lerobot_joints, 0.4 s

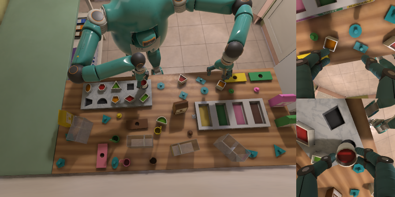R joints 93 53 -66 123 -90 93 127, 371 -90 937, 1 0 -100, -80 60 -1, 40, tips 0 -28 145, 12 28 147, -12 29 147. L joints 85 79 -59 100 -84 95 -78, 484 326 982, -1 2 -100, -50 -86 -1, 70, tips 0 44 145, 12 -43 147, -12 -43 147. Torso joints 452. Base. Camera 827 -136 1841, -36 5 -93, 28 96 -6
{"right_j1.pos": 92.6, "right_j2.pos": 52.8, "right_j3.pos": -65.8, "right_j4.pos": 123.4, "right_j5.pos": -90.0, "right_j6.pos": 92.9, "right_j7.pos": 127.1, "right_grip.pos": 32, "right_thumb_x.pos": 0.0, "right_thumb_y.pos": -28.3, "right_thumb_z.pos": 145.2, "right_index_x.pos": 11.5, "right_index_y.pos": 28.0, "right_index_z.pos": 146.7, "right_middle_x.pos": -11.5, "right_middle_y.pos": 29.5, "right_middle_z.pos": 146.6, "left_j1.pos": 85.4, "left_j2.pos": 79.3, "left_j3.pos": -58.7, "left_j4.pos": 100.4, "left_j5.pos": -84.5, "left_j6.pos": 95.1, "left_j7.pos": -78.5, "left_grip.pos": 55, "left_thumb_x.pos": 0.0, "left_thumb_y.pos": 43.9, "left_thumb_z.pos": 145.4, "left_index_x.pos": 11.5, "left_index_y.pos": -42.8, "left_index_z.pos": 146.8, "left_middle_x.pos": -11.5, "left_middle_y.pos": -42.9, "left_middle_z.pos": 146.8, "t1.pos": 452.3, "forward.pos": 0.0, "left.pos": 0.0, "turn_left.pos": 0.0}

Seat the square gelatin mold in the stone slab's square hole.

{"right_j1.pos": 92.6, "right_j2.pos": 52.8, "right_j3.pos": -65.8, "right_j4.pos": 123.5, "right_j5.pos": -90.1, "right_j6.pos": 92.8, "right_j7.pos": 127.1, "right_grip.pos": 20, "right_thumb_x.pos": 0.0, "right_thumb_y.pos": -12.8, "right_thumb_z.pos": 140.4, "right_index_x.pos": 11.5, "right_index_y.pos": 15.2, "right_index_z.pos": 143.7, "right_middle_x.pos": -11.5, "right_middle_y.pos": 17.2, "right_middle_z.pos": 143.8, "left_j1.pos": 81.6, "left_j2.pos": 78.6, "left_j3.pos": -59.4, "left_j4.pos": 92.1, "left_j5.pos": -87.0, "left_j6.pos": 91.7, "left_j7.pos": -102.6, "left_grip.pos": 56, "left_thumb_x.pos": 0.0, "left_thumb_y.pos": 44.2, "left_thumb_z.pos": 145.4, "left_index_x.pos": 11.5, "left_index_y.pos": -43.3, "left_index_z.pos": 146.6, "left_middle_x.pos": -11.5, "left_middle_y.pos": -43.3, "left_middle_z.pos": 146.9, "t1.pos": 452.4, "forward.pos": 0.0, "left.pos": -0.1, "turn_left.pos": 0.0}
